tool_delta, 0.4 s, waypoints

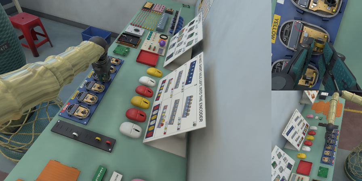R -100 587 589, 6 97 22, 96 0 -28, 21. Camera 632, 10 75 65, 99 -13 0

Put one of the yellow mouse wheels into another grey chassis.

R500500505500500500490
